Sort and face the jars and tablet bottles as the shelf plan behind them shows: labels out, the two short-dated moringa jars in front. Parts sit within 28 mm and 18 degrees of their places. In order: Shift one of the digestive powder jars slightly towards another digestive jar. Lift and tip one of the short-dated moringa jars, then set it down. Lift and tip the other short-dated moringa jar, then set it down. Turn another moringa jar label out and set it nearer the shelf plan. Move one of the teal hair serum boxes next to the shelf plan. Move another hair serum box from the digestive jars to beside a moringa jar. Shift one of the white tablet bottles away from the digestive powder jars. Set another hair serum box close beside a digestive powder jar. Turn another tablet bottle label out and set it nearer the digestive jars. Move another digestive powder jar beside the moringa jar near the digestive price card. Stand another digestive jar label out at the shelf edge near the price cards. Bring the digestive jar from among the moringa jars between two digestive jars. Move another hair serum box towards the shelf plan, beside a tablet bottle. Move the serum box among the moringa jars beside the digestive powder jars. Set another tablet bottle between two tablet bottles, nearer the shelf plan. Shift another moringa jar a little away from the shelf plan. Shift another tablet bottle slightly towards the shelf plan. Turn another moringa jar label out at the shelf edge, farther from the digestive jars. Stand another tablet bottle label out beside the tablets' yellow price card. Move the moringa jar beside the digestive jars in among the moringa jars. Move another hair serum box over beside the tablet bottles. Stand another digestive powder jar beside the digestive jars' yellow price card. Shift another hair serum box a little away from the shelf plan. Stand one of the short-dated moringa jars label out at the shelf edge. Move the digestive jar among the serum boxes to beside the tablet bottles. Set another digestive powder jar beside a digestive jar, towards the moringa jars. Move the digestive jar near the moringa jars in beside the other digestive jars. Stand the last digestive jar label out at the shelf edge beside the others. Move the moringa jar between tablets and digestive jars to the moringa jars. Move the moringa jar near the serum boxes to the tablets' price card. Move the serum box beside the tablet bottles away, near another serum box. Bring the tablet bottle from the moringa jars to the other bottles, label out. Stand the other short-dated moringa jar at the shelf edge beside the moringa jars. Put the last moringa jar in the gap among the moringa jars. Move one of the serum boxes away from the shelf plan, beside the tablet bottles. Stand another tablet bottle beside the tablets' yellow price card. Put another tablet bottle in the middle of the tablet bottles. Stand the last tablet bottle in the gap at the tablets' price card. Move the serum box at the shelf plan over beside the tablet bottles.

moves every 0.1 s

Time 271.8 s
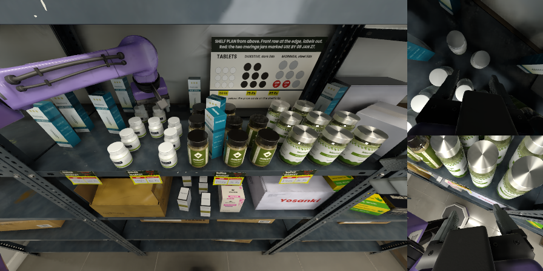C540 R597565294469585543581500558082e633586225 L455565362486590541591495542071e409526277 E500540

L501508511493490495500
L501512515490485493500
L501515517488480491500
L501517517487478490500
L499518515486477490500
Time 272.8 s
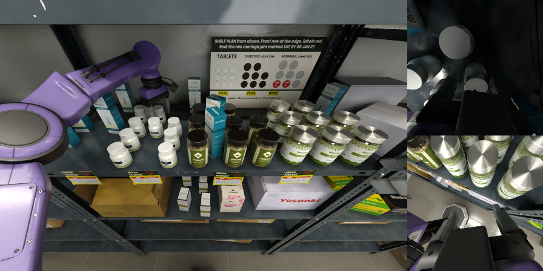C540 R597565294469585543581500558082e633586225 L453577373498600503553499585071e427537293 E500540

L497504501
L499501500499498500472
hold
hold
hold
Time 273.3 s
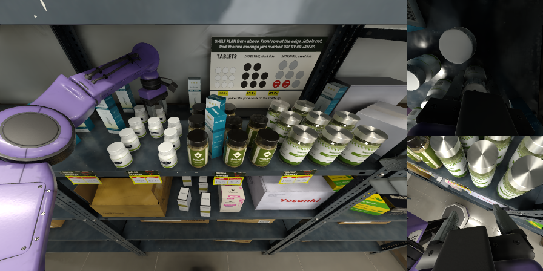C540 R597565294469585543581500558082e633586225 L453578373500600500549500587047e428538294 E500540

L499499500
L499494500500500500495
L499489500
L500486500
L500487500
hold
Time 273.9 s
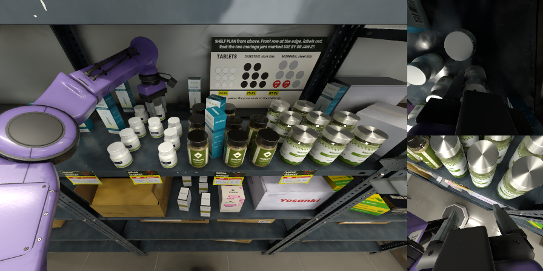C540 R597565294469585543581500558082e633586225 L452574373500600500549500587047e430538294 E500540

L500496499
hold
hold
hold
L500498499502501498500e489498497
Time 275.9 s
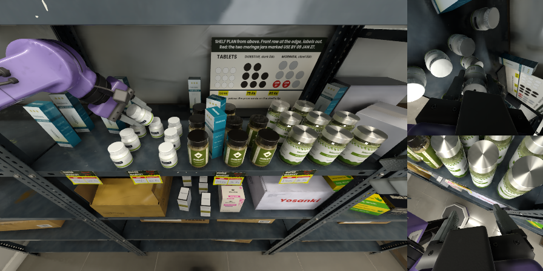C540 R597565294469585543581500558082e633586225 L452559342533581549552441562047e380540256 E500540

L514518470485504510500
L511519478483504512500
L508524486480504515500
L505527492477505518500
L502527497476505518500
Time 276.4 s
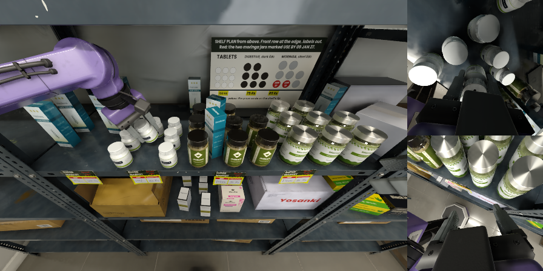C540 R597565294469585543581500558082e633586225 L456568334518595525564470571047e389531261 E500540

L500523500479504516500
L499518501484503513500
L499514501489502509500
L499511500494501505500e509501511
L499511500
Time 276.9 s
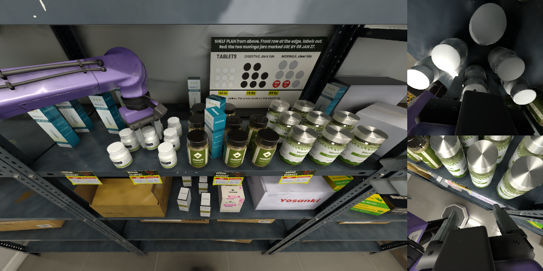C540 R597565294469585543581500558082e633586225 L456577334500600500570500571047e401526270 E500540

L499508500
L499504500500500500515
hold
hold
L500500500
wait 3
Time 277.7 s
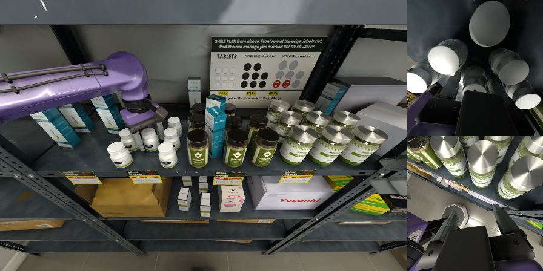C540 R597565294469585543581500558082e633586225 L456578334500600500570500571062e401527271 E500540

L500495500502501502500
L499489500505501504500
L499480500509502509500
L499474500512503514500
L499472501514504518500
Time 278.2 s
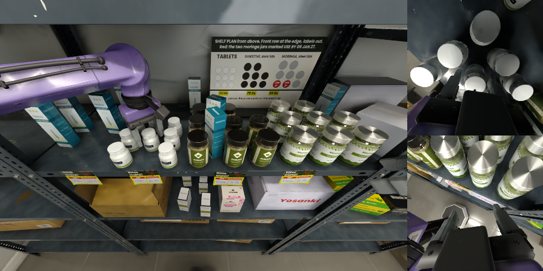C540 R597565294469585543581500558082e633586225 L455574334493600507572500570062e403523267 E500540

L499474502515505519500e516484489
L496479506514506518500
L494484511513506515500
L495489517510505512500
L499492522508504508500
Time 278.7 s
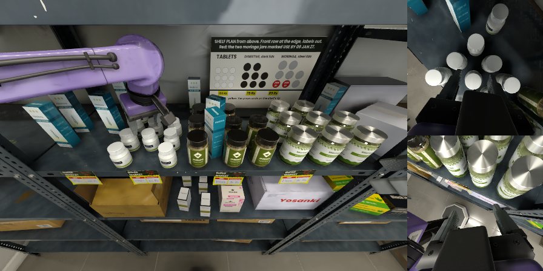C540 R597565294469585543581500558082e633586225 L454563337468590530577506564062e409518264 E500540

L503496529505504504500
L505498536503504501500e511508522
L501502543499504500500e511513528
L494504546496503499500e511517531
L491508545494502496500e511519531
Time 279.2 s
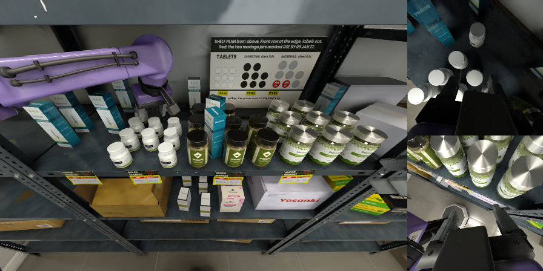C540 R597565294469585543581500558082e633586225 L454562354466588534580507560062e414521274 E500540

L491510540493501494509e511519528
L492509528494500494500e508515521
L493507516495499495500
L496504506
hold
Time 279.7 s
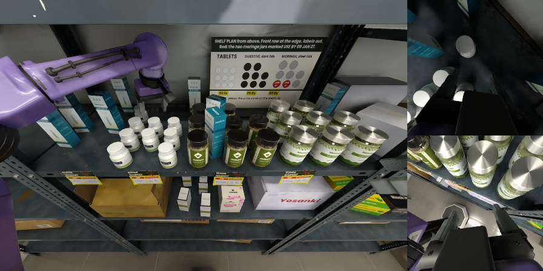C540 R597565294469585543581500558082e633586225 L451566365473593526580507559071e418527283 E500540

hold
hold
hold
L497501504499500499500
L493503506497500498500
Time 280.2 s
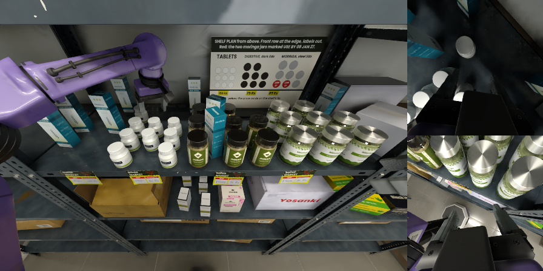C540 R597565294469585543581500558082e633586225 L450566366474593525580506559071e418528283 E500540

L484506509493499495500
L476510509489497491500
L468516508487495487500
L466521506486495485500
L470523509488495486500
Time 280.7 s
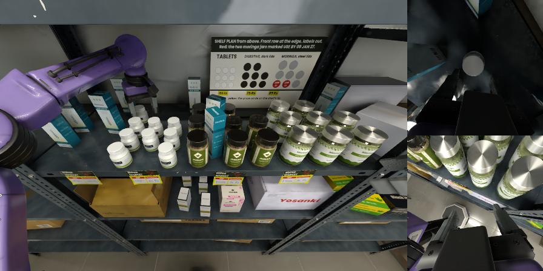C540 R597565294469585543581500558082e633586225 L439572369489599507578504563071e416534287 E500540

L479521512491496488500
L488515512495498492500
L493510510497499495500
hold
hold
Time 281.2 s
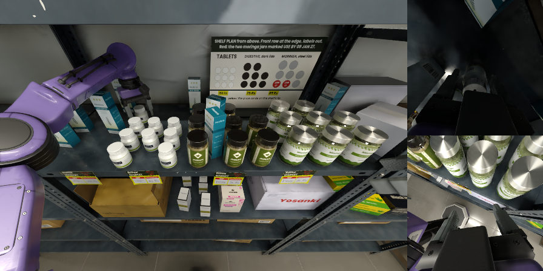C540 R597565294469585543581500558082e633586225 L434578373500600500576500565071e417541293 E500540

hold
L499500500500500500472
hold
hold
hold
L500499500
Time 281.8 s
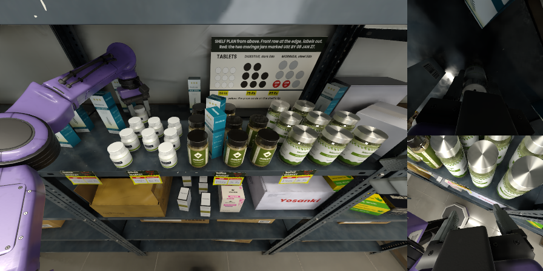C540 R597565294469585543581500558082e633586225 L433578374500600500576500565048e417541293 E500540

L500495500500500500495
L500489500
L500486500
L500487499
L500491499
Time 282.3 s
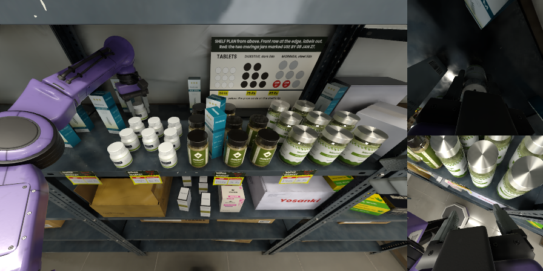C540 R597565294469585543581500558082e633586225 L433574374500600500576500565047e420541294 E500540

hold
L500499500
hold
hold
L502498499503500501500e492498497
L505495497506500503500
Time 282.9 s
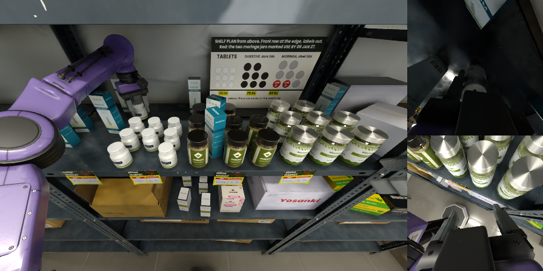C540 R597565294469585543581500558082e633586225 L434573374499600500576500565047e420540293 E500540

L510491494512500506500
L515487490517501509500
L519482486524501513500
L521477483527501514500e475474463
L520475480527501514500e480477465
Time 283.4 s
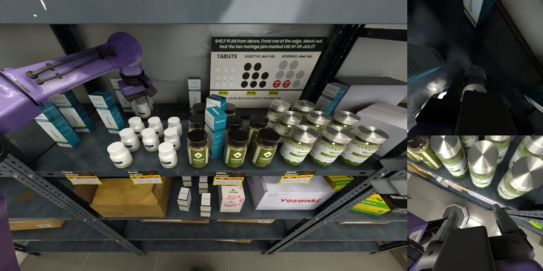C540 R597565294469585543581500558082e633586225 L440567369484594529577494563047e410530281 E500540

L518476478524501512500e485481469
L513479473519501509500e487483469
L510482467516500507500e487486469
L507486461511500504500
L505491457507500503500
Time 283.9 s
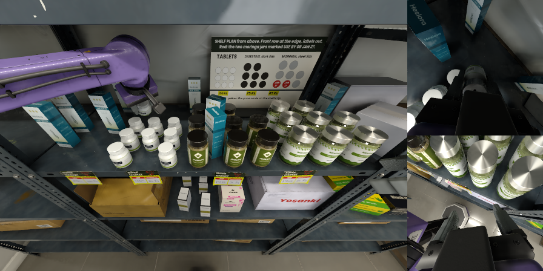C540 R597565294469585543581500558082e633586225 L446558356472578556579486559047e403523266 E500540

L503496452503500501500e479502477
L504499448501500499500e474511485
L505500448498500497500e474516491
L505501452494500496500e480514494
L507504455489500494500e488510496
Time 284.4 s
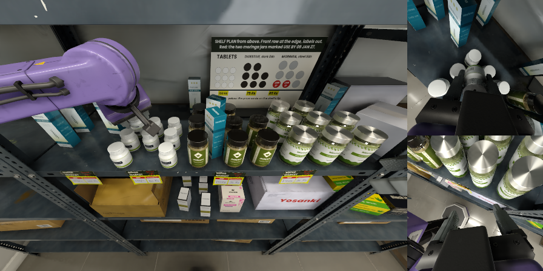C540 R597565294469585543581500558082e633586225 L449556334474577558579483559047e393526259 E500540

L511508458485499493500e493504496
L514515463482499491500
L514521469479499490500
L511527478477499489500
L508530486475499489500
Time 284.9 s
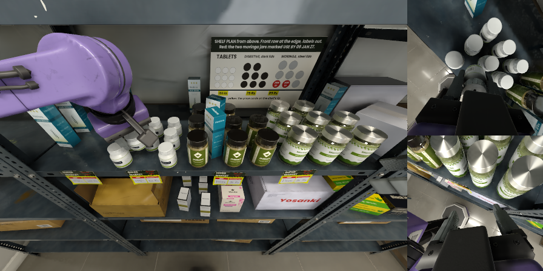C540 R597565294469585543581500558082e633586225 L454563319485592535576488564047e391528258 E500540

L505531494475498489500e499510517
L504528498476499489500e499512519
L502522499480499491500e499511516
L501516499486500494500e499509512
L501513499493500497500
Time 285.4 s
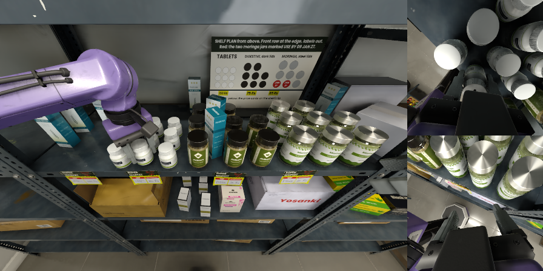C540 R597565294469585543581500558082e633586224 L456575317499600502574499567047e390532264 E500540

L500512499
L500508499
L500504500500500500515
hold
hold
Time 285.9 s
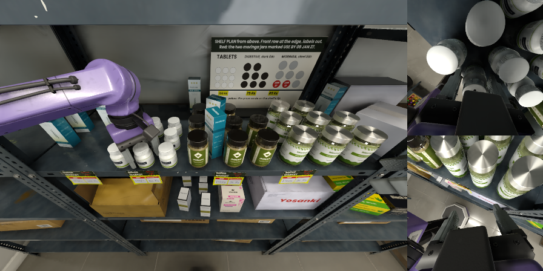C540 R597565294469585543581500558082e633586225 L456578317500600500574500567062e390533266 E500540

hold
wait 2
L499495501502499501500
L499489501505499503500
L499479501510500506500
L500473500515502509500
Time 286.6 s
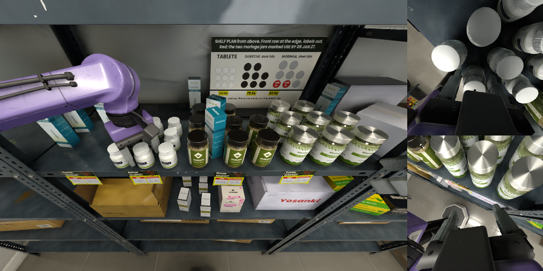C540 R597565294469585543581500558082e633586225 L456575317497600505574499567062e391531264 E500540

L500471499518505511500
L499473499519507512500e504489487
L498476502517508512500e502493491
L497480508515508510500
L499486516512508509500
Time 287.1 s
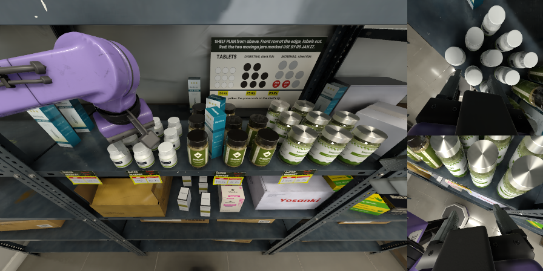C540 R597565294469585543581500558082e633586225 L455563318482593533581495559062e393526259 E500540

L504491524511508507500
L511496534510509506500
L517498542510510505500e513505526
L519499547508511504500e515507530
L520499550507511503512e516509531
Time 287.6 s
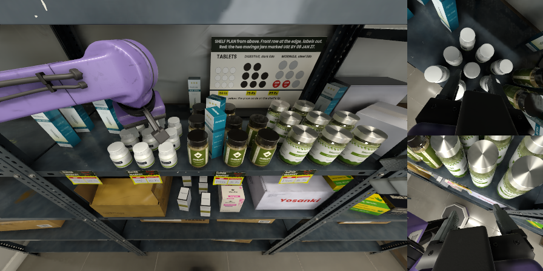C540 R597565294469585543581500558082e633586225 L460561333479585549589495546062e398527267 E500540

L521498552506511502500e518509531
L522498553505511502500e520511531
L523497555505512501500e522513532
L524497557505513501500e524515531
L525497555504512501500e526515529
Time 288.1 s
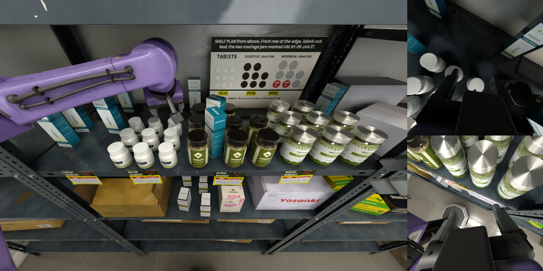C540 R597565294469585543581500558082e633586225 L469560354485581557595495531074e407532281 E500540

L525498550503512501500e527514526
L525498543503511501500e527512523
L524498536503510500500e525511519
L519498526502507500500
L513499517501505500500
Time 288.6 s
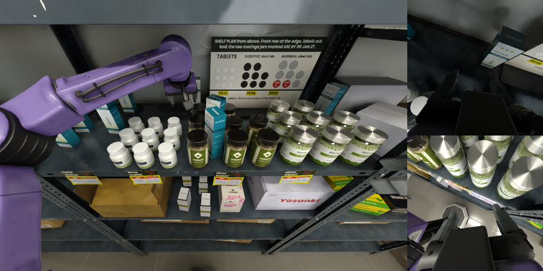C540 R597565294469585543581500558082e633586225 L480558376494578562599496514074e419537291 E500540

L507500509501503500500
hold
hold
hold
hold
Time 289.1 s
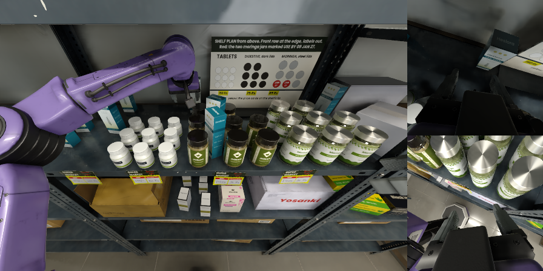C540 R597565294469585543581500558082e633586225 L482558378496578563599496511074e421537292 E500540

L504500505500501500500
L509500512500503500500
L516500523501506501500
L520500533502508502500
L517500542503507502500e538515514
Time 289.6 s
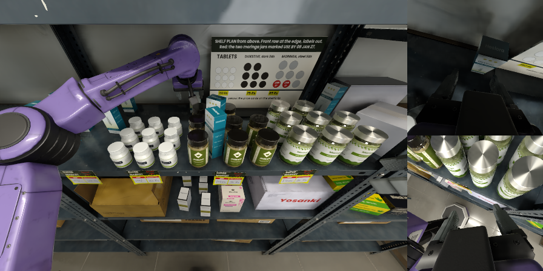C540 R597565294469585543581500558082e633586225 L487558385499577564600497505074e428539295 E500540

L511501545503505502500e541518513
L504502538504503502500e534515509
L501502526e523511504
L499500513503501501500
hold
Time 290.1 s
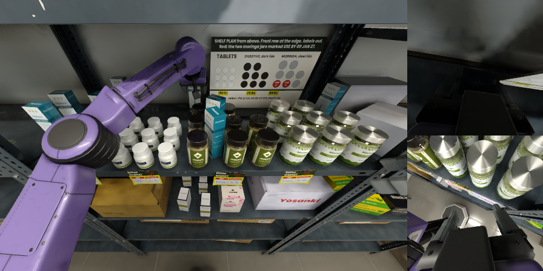C540 R597565294469585543581500558082e633586225 L489559399500575566600500500074e442545299 E500540

L499499501
L500500500
hold
L500500500500500500475
hold
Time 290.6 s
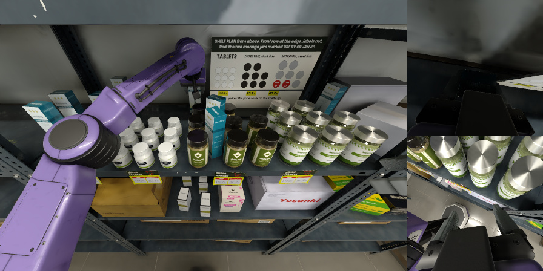C540 R597565294469585543581500558082e633586225 L489559400500574567600500500054e442545299 E500540

hold
hold
L500499500
L500495500500500500495
L501491500
L500489499
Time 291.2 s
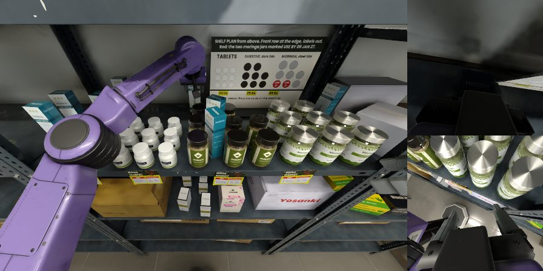C540 R597565294469585543581500558082e633586225 L489558400500574567600500500053e443545298 E500540

L500490499
L499493499
hold
hold
hold
L496498497501500500500
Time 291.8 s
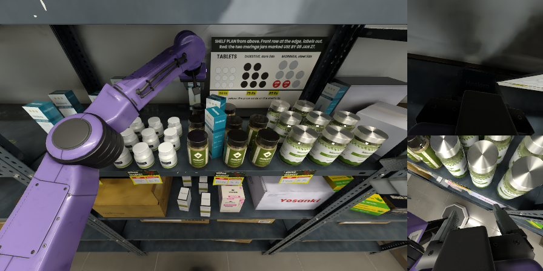C540 R597565294469585543581500558082e633586225 L489555400500574567600500500053e445544298 E500540

L490497491503501500500
L480495482505501501500
L469493473508502501500
L458490463510502501500e422491480
L451486455512502501500e418496471
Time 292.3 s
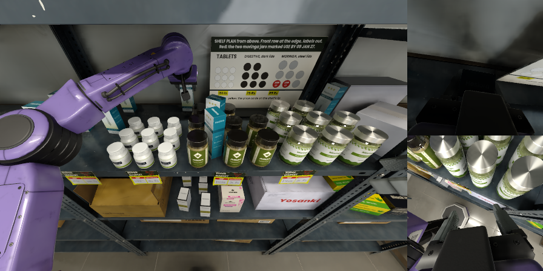C540 R597565294469585543581500558082e633586225 L480553391501567574600501498053e422540294 E500540

L447482451513502501500e421501465
L446480450513502501500e428505459
L446479451512502501500e435510456
L447479451512502501500e442515454
L450478454511502501500e451518456
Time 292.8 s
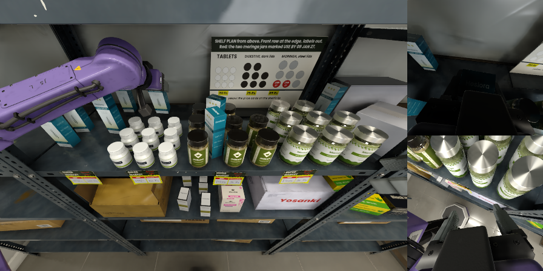C540 R597565294469585543581500558082e633586225 L459545372503552585600503495053e390543276 E500540

L454479457509501501500e459519458
L460484461505501501500e468520464
L465489464
L467493465498501501500
L466497465494501501500
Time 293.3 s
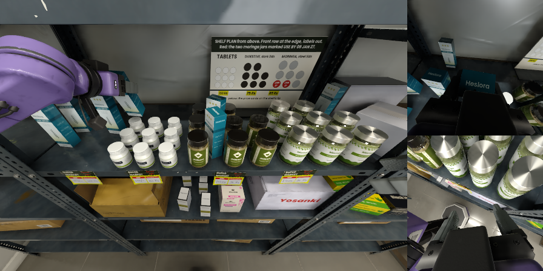C540 R597565294469585543581500558082e633586225 L439538351504544590600505493053e375552259 E500540

L465503467490501501500
L463510471488501501500
L461522475485502501500
L460532477483503500500
L461537478482504499500
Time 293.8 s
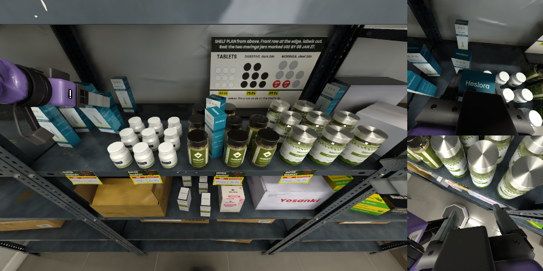C540 R597565294469585543581500558082e633586225 L422545338506560580599504489053e369561248 E500540

L465535479483503499500
L471528482486503499500
L478522486489502499500
L488517492
L495514497
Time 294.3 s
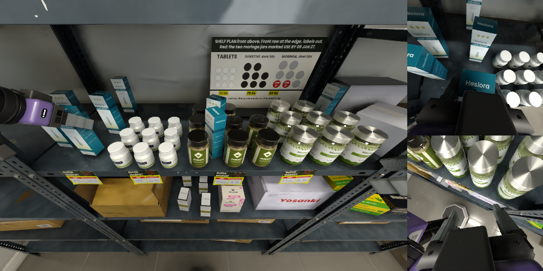C540 R597565294469585543581500558082e633586225 L410557331511574567599500485053e366569241 E500540

hold
L500504500500500500515
hold
hold
hold
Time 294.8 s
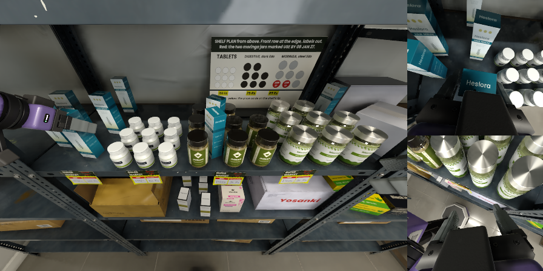C540 R597565294469585543581500558082e633586225 L410560331511574566599500485068e366570240 E500540

hold
hold
hold
L500500495499501501500
L499500489499502501500
L496501477498506501500
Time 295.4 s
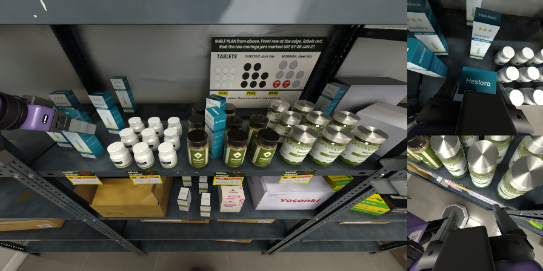C540 R597565294469585543581500558082e633586225 L410560329511575566599500484068e366571239 E500540

L493503466497509501500
L489505453495514502500
L486508445493519503500
L485508444492521503500
L486508448492520503500
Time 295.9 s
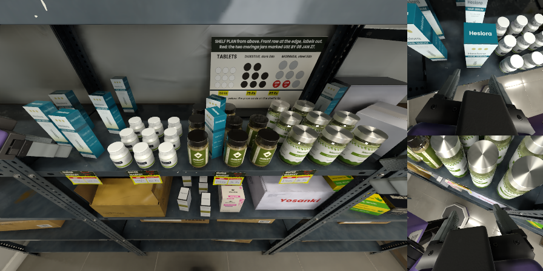C540 R597565294469585543581500558082e633586225 L406562309522580556593501462068e366581230 E500540

L489507456493517503500
L491506463494514502500
L494505473495510502500
L495503482497507501500
L497502491
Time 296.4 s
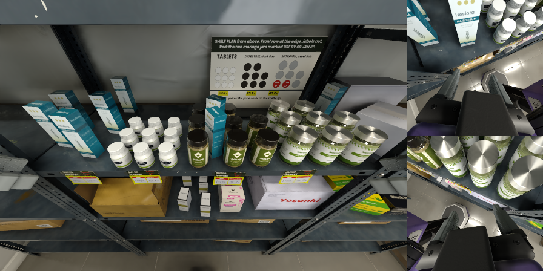C540 R597565294469585543581500558082e633586225 L402565294530584545583501444068e367587224 E500540

L499501497499501500500
hold
L501500500
hold
hold
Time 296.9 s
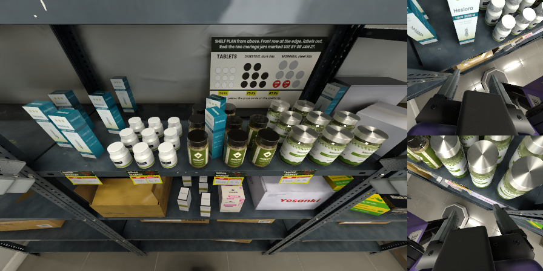C540 R597565294469585543581500558082e633586225 L402565293530585544583500444068e367587224 E500540

hold
hold
hold
hold
hold
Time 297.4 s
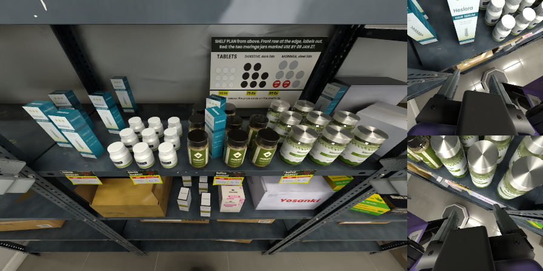C540 R597565294469585543581500558082e633586225 L402565293530585544583500444068e367587224 E500540

hold
